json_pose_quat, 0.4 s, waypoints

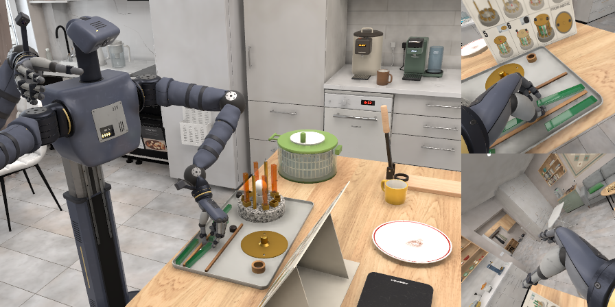R 518 -382 646, 95 29 -13, 30 -95 5, 96, tips 15 -12 123, 21 106 124, 4 106 125, -13 107 122, -28 104 102. L 530 4 25, 5 -40 -91, -99 -13 0, 10, tips 15 -29 124, 15 -65 126, 6 -43 74, -10 -40 66, -22 -39 59. Camera 1409 -892 866, -60 70 -40, 77 63 -6
{"right": {"position": [0.518, -0.382, 0.646], "rotation": [0.083, -0.742, -0.129, -0.653], "gripper": 0.096, "thumb": [0.015, -0.012, 0.123], "index": [0.021, 0.106, 0.124], "middle": [0.004, 0.106, 0.125], "ring": [-0.013, 0.107, 0.122], "little": [-0.028, 0.104, 0.102]}, "left": {"position": [0.530, 0.004, 0.025], "rotation": [0.137, 0.734, -0.647, 0.156], "gripper": 0.010, "thumb": [0.015, -0.029, 0.124], "index": [0.015, -0.065, 0.126], "middle": [0.006, -0.043, 0.074], "ring": [-0.010, -0.040, 0.066], "little": [-0.022, -0.039, 0.059]}}

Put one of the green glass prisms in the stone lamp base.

{"right": {"position": [0.517, -0.381, 0.647], "rotation": [0.083, -0.741, -0.130, -0.653]}, "left": {"position": [0.529, 0.003, 0.018], "rotation": [0.137, 0.734, -0.646, 0.157], "index": [0.015, -0.064, 0.126], "ring": [-0.010, -0.041, 0.065]}}
